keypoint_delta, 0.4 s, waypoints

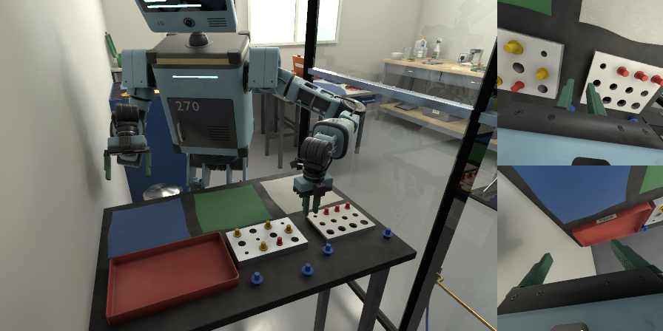R -387 431 807, 11 75 -66, 98 1 18, 110. L 189 548 763, 0 100 0, 93 0 36, 24. Base. Camera 629, -1 45 89, 100 2 0

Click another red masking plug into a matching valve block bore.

R500500500500500500500500500 L567511560
